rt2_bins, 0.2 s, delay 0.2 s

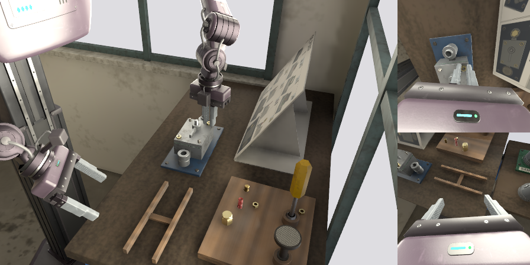R 328 -111 937, 52 44 -73, 64 -77 0, 98. L 341 311 896, 0 1 -100, 100 7 0, 12. Base. Camera 788 -380 1463, -46 66 -60, 82 58 0

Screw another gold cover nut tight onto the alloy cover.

0 128 128 128 128 128 128 27 128 128 128 127 129 41 255 128 128 128
